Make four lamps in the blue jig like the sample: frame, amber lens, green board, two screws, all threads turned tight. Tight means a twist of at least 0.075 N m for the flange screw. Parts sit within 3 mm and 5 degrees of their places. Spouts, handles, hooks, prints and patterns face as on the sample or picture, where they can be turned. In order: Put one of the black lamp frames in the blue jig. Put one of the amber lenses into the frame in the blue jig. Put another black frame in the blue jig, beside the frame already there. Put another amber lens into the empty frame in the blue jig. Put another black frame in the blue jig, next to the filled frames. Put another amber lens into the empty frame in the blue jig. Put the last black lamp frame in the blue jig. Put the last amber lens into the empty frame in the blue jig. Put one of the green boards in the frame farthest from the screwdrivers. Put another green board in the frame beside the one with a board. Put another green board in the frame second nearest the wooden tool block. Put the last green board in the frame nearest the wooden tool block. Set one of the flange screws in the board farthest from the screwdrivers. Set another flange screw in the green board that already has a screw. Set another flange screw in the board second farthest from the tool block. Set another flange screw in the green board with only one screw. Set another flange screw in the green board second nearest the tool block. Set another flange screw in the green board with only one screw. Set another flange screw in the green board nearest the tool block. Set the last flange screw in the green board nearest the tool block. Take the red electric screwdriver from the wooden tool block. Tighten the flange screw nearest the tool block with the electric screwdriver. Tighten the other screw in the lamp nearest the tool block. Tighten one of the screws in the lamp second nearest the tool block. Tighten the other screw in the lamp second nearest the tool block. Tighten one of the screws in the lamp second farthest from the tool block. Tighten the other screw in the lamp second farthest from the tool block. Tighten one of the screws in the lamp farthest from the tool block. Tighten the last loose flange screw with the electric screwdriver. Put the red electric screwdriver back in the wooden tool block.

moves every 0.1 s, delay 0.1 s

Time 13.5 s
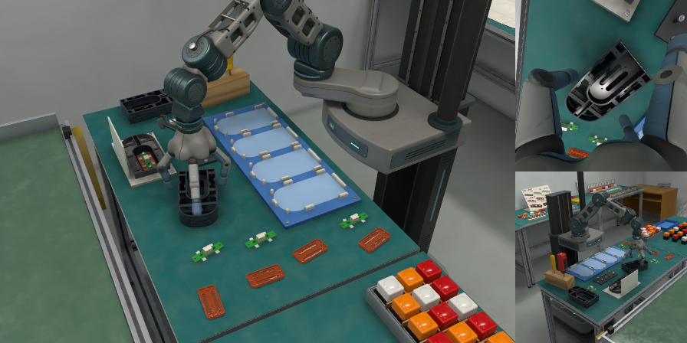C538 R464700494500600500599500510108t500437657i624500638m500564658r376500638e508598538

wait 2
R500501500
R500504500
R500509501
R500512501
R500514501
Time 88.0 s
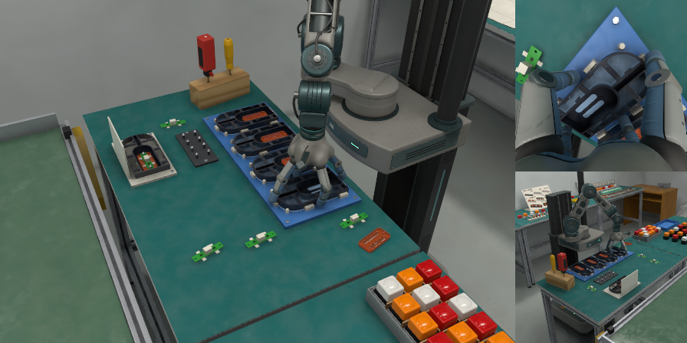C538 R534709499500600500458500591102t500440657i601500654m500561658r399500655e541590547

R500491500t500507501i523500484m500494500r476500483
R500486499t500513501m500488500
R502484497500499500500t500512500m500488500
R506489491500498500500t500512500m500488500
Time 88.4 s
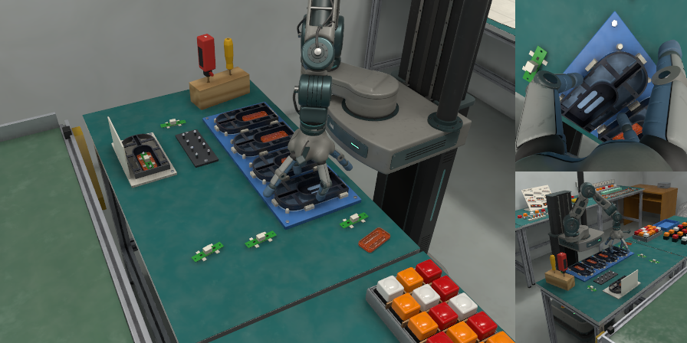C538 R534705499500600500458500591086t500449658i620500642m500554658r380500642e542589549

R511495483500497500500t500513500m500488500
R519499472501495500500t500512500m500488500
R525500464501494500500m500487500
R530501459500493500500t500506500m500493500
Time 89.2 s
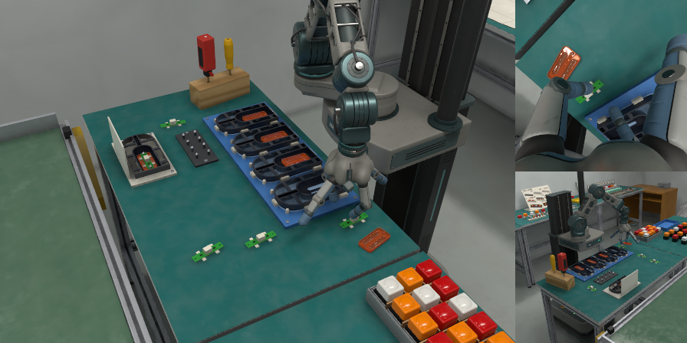C538 R554703472500600500443500582045t500468657i624500638m500533657r376500638e546594531

R535501468499493500500t500498501i501500499
R526504477499495499500r498500498
R517507485499497499500t500499501i501500500r499500499
R509508493
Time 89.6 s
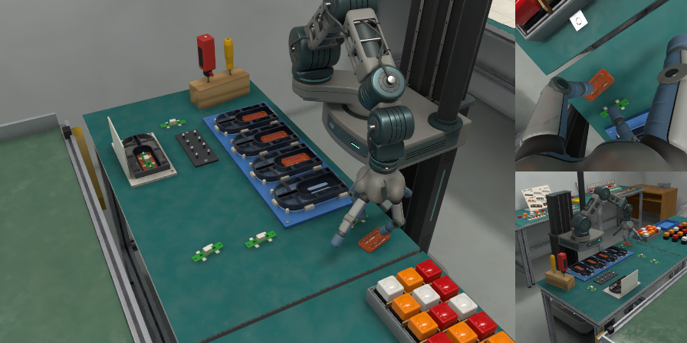C538 R567704460500600500436500577044t500468658i624500638m500531657r376500638e552599519

R503507497m500501500
R500504499
R499502500500500500500
hold
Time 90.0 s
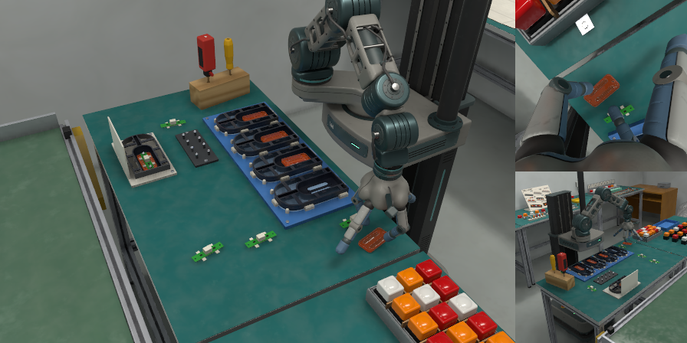C538 R569706459500600500436500577044t500468658i624500638m500532657r376500638e553601517

hold
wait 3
R500501500
R500503500
R500507500
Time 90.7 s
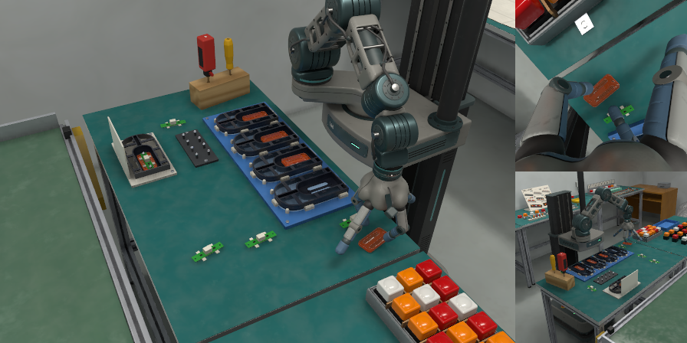C538 R569707459500600500436500577045t500468658i624500638m500532657r376500638e553601517

R500512500
R500514500
R500513500t500506500m500495500
R500509500
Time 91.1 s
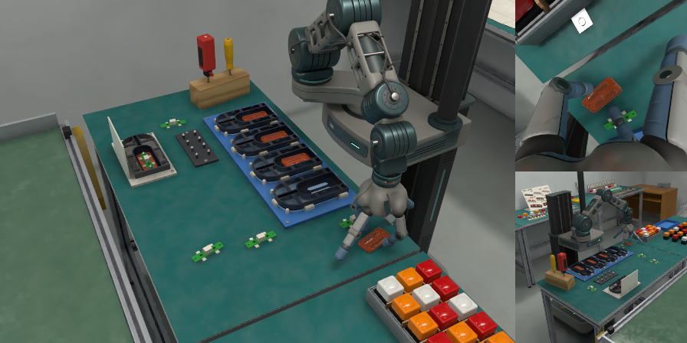C538 R569712459500600500436500577044t500468658i624500638m500532657r376500638e553603515

R500505500t500506500m500495500
Rt500504500m500495500
R500501501t500503498i499500501m500495498r502500502
Rt500503498i497500503r505500504
Rt500504499i496500504m500494498r505500505
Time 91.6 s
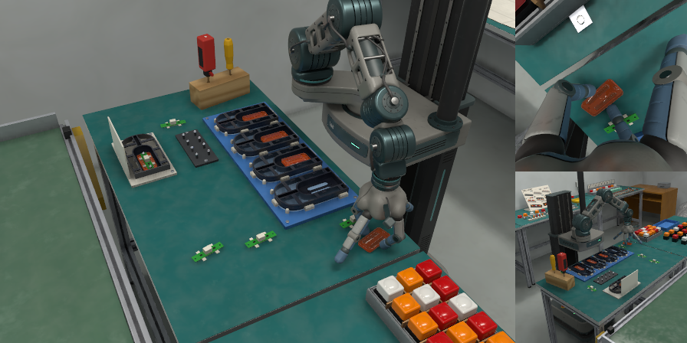C538 R569714459500600500436500577034t500474658i624500639m500528658r376500638e553604514

Ri495500504r505500504
Rr506500505
Ri497500502r504500503
Rt500504498i495500504r504500503
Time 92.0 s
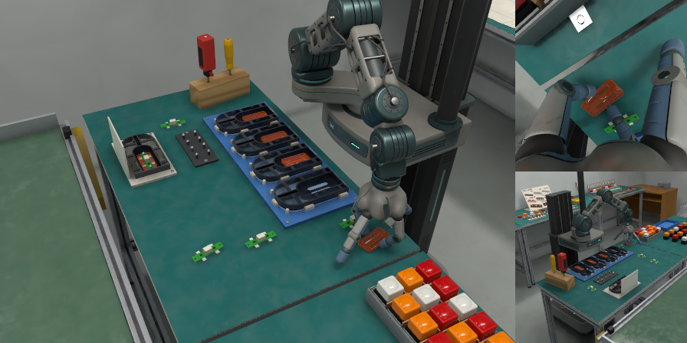C538 R569714459500600500436500577033t500475658i618500643m500527658r382500644e553604514

Ri494500504
R500498500r503500502
R500494500500499500500
R500492500500495500500
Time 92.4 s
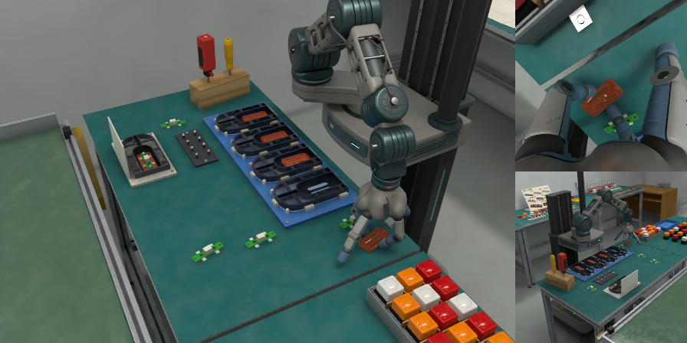C538 R569713459500600500436500577033t500475657i613500647m500527658r386500647e553604514

R500493500500490500500
R500496500500486500500t500501500r501500501
R500499500500484500500t500497501i512500490m500502501r488500491
R500502500500489500500i510500493
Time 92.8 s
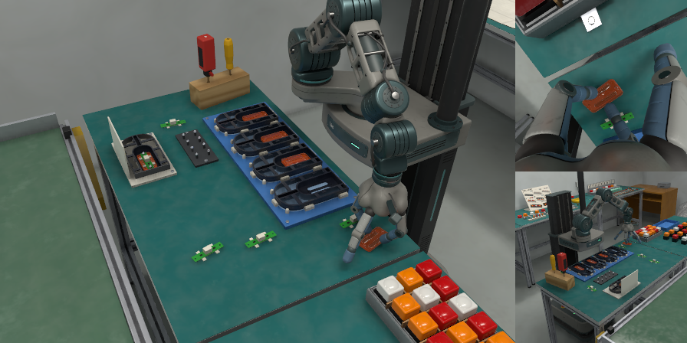C538 R569711459500600500426500567024t500479656i612500648m500522656r388500648e553602515

hold
R500501501500499500500i504500497m500501501
Ri503500497
R500500500i502500498
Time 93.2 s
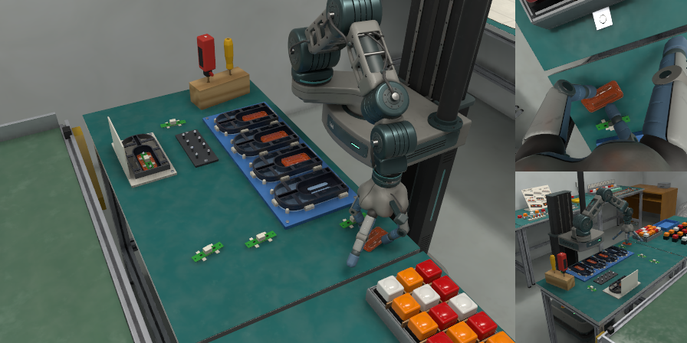C538 R569711459500600500420500559029t500476657i622500640m500524657r377500639e553603514

R500500500
R500498500
R500495500500499500500t500497501m500503500
R500487500500496500500t500485501m500515500
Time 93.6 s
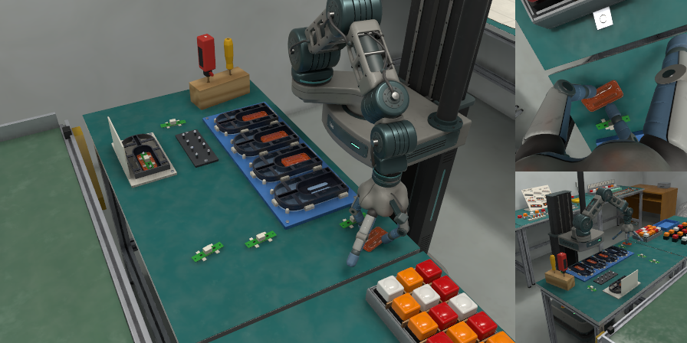C538 R569711459500600500419500559030t500476657i624500638m500524658r376500638e553602515

R500477501500492500500t500476501m500526500
R499474501500484500500t500477500m500524500
R499476501500476500500
R499484500500470500500
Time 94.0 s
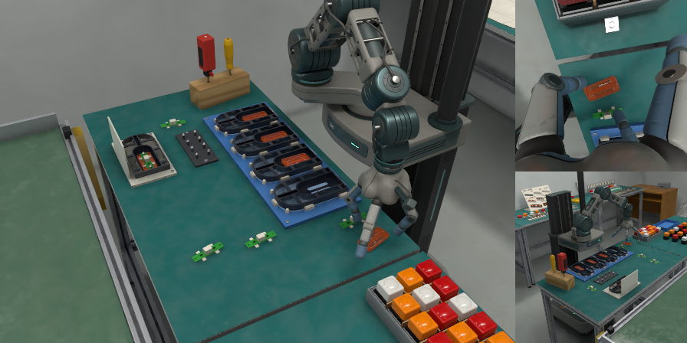C538 R568702459500600499410500544077t500451658i624500638m500548658r376500638e552598518

R500492501501467501500
R500498501501465501500
R499500501500464500500
R498500501500465500500
